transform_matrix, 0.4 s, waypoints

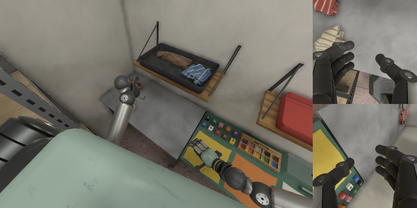R 368 -108 175, 48 59 -65, 33 56 76, 40, tips 0 -30 145, 23 28 147, 0 28 147, -23 28 146. L 520 330 261, 43 1 -90, -6 -100 -4, 40, tips 0 30 145, 23 -28 147, 0 -28 147, -23 -28 146. Base. Head 23 54. Camera 120 27 852, 53 23 -81, 39 -92 0
right matrix: -0.814 0.333 0.476 0.368 0.576 0.562 0.593 -0.108 -0.070 0.757 -0.649 0.175; gripper: 0.040; thumb: 0.000 -0.030 0.145; index: 0.023 0.028 0.147; middle: 0.000 0.028 0.147; ring: -0.023 0.028 0.146
left matrix: 0.901 -0.057 0.430 0.520 -0.069 -0.998 0.012 0.330 0.428 -0.041 -0.903 0.261; gripper: 0.040; thumb: 0.000 0.030 0.145; index: 0.023 -0.028 0.147; middle: 0.000 -0.028 0.147; ring: -0.023 -0.028 0.146
base: 0.000 0.000 0.000
head: 0.397 0.950

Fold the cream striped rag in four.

right matrix: -0.814 0.333 0.476 0.367 0.576 0.561 0.594 -0.108 -0.070 0.758 -0.649 0.098
left matrix: 0.903 -0.087 0.421 0.519 -0.100 -0.995 0.009 0.337 0.418 -0.050 -0.907 0.180
head: 0.395 0.948
